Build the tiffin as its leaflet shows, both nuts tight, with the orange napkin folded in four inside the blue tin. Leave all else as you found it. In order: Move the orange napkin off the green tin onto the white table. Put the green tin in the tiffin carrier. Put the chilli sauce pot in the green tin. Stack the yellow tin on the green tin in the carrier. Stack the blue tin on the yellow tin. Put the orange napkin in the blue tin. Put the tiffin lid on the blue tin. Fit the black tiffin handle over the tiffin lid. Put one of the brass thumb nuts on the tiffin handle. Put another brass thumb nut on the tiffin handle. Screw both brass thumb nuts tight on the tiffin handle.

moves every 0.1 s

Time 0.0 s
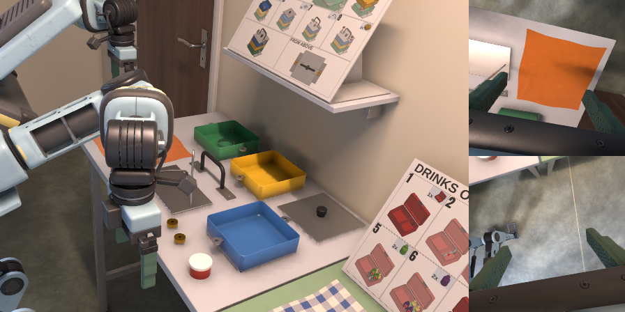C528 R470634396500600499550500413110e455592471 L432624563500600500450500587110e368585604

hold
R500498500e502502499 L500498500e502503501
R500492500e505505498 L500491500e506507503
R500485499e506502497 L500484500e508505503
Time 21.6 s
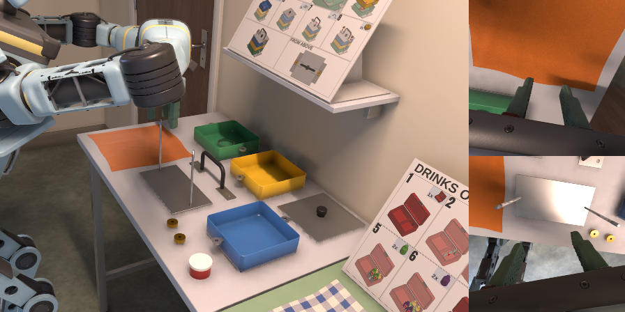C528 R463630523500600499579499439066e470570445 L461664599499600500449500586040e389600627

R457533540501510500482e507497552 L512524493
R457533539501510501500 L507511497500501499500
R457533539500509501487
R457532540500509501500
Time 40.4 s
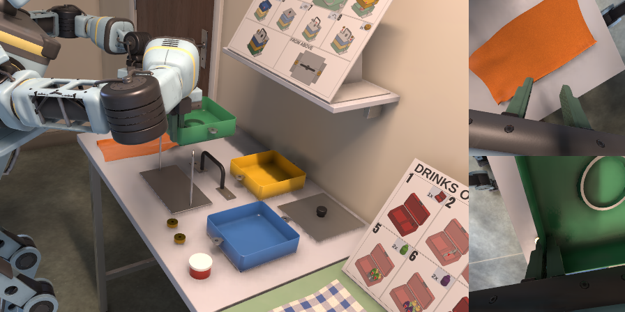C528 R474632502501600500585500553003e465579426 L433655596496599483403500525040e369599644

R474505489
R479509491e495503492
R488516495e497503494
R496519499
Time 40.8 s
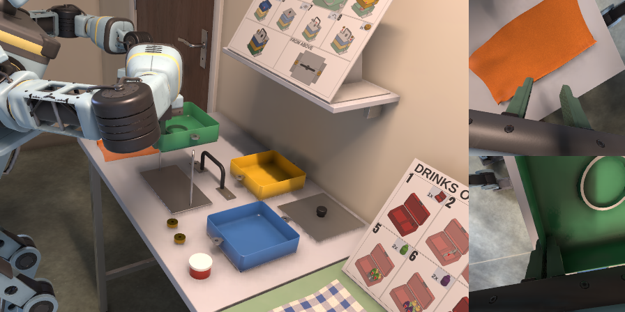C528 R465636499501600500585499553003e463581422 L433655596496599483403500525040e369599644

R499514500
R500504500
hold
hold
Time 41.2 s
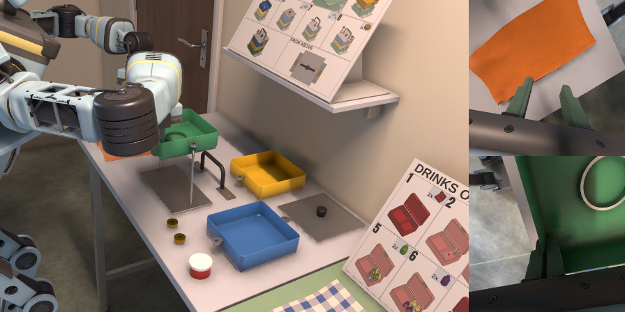C528 R465640499500600500585500553003e463582422 L433655596496599483403500525040e369599644

R501505500
R501511501
R500514501
R500513501501501500500
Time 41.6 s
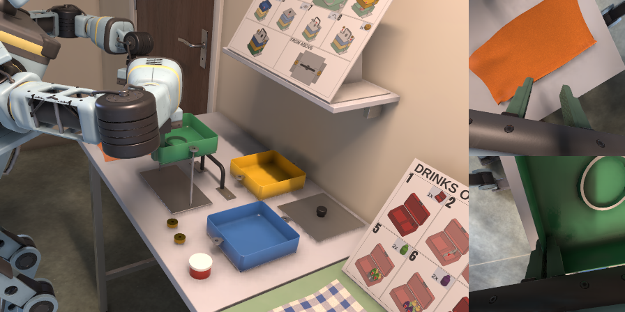C528 R465644499501600500585500553003e464583422 L433655596496599483403500525040e369599644

R500508500
hold
hold
R500499500
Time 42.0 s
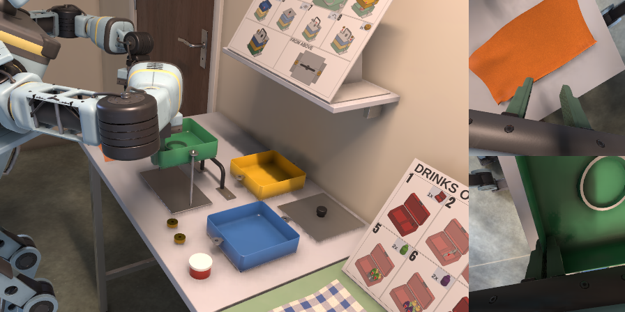C528 R465646499500600500585500552003e464584422 L433655596496599483403500525040e369599644

R500500500
R500503501
R500507501502500500500
R500509500502500501500
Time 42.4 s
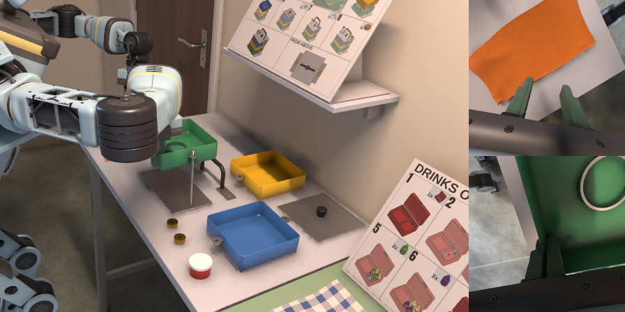C528 R465648499500600502585499552003e464585422 L433655596496599483403500525040e369599644

R500509500501500501500
R500508500
hold
hold
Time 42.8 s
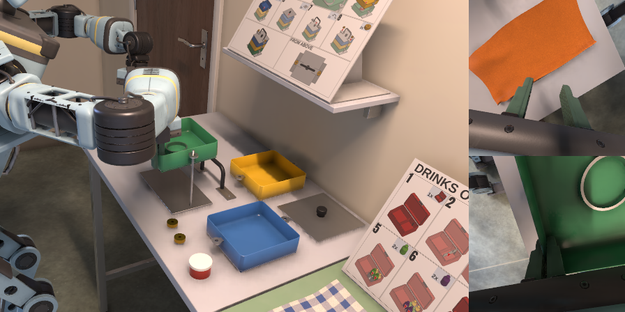C528 R465649499502600504585496552003e463586421 L433655596496599483403500525040e369599644

R499505499
R499504499
R499499499
R499494499
R499494499499500503500
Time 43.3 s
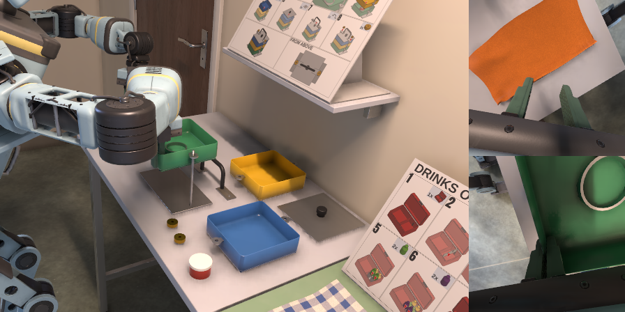C528 R465648499499600502585500553003e463586421 L433655596496599483403500525040e369599644

R499496500500500501500
R499501500500500500500
R499505500
R500507500
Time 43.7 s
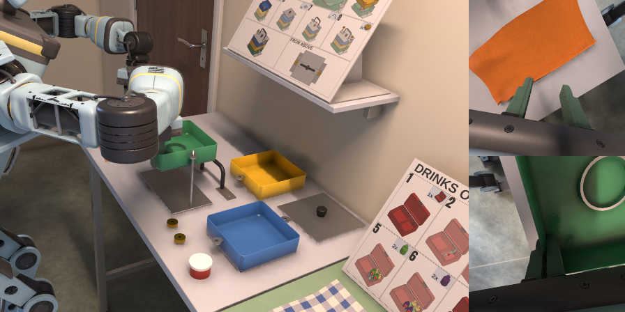C528 R464648499498600500585502552003e464586422 L433655596496599483403500525040e369599644

R500506500
R500503500
hold
hold
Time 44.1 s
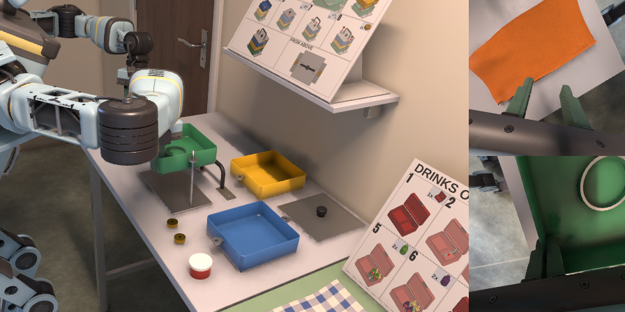C528 R464650499498600500585502552003e464586422 L433655596496599483403500525040e369599644

R500513500e501502502
R500526500e502504503
R500530500
R500529501
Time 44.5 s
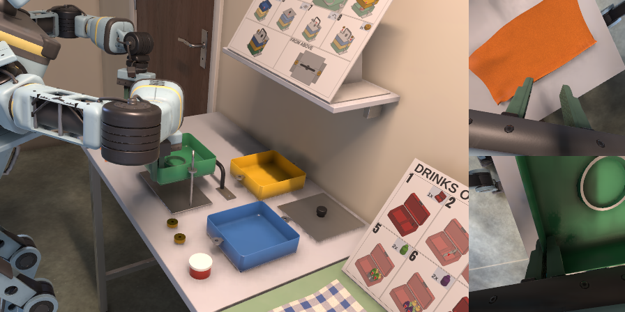C528 R464659498498600500585502552003e465588423 L433655596496599483403500525040e369599644

R500529501
R500529500
R501524500502500499500
R500519500
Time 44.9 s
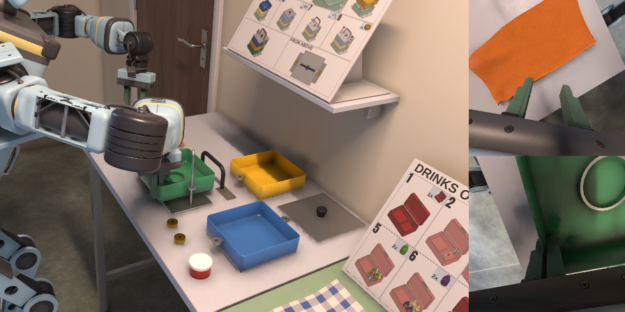C528 R465672499498600501585501553003e466593425 L433655596496599483403500525040e369599644

R500513500
R500509500
R500504501
hold
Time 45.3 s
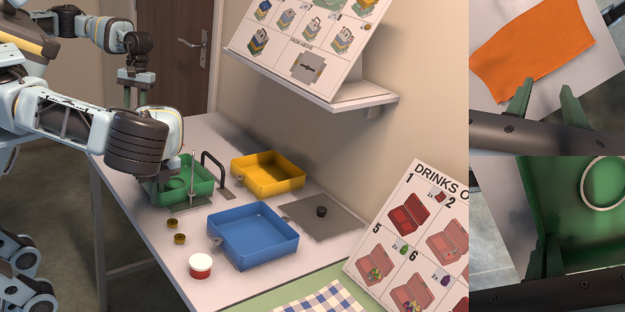C528 R465675499499600502585500552003e466594426 L433655596496599483403500525040e369599644

hold
R499503500499500501519
hold
hold
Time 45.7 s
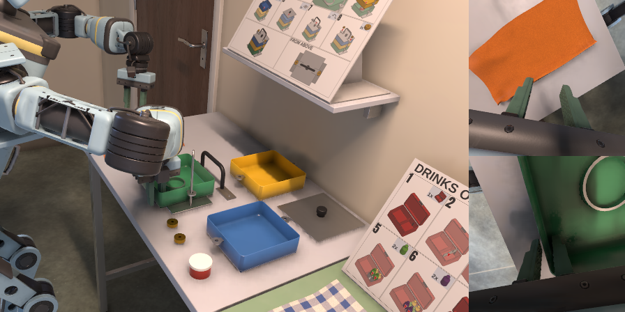C528 R464676498498600501585501552021e467594426 L433655596496599483403500525040e369599644

hold
R501500500
R501491500
R501479500
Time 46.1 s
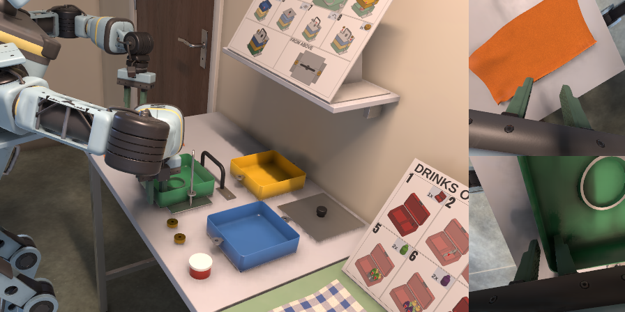C528 R465673499498600501585501552022e467594426 L434655596496599483403500525040e369599644

R500468499e496487494
R500464497499502499513
R502471490496510497500
R505482483492518496536
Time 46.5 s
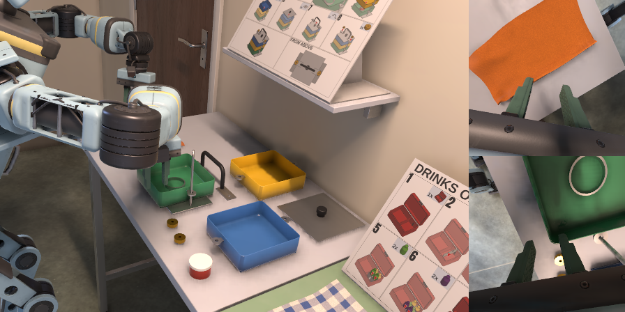C528 R465660496501600497590500544041e464589423 L433655596496599483403500525040e369599644

R508488475489526496500
R510491470486531496529
R510493467484533497500e500496500
R509495467484533498500e500496499
